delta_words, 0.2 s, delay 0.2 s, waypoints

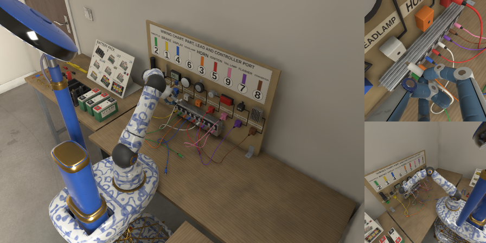R -15 1061 1372, 67 74 -1, -40 35 -85, 15, tips 0 29 103, 9 1 133, -8 1 133. Base. Camera 1236, 0 66 75, 100 -1 0

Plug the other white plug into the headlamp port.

R right 10 down 4 away 8 tipaway 0 close 14t500500499i486498491m513499491 B500500500
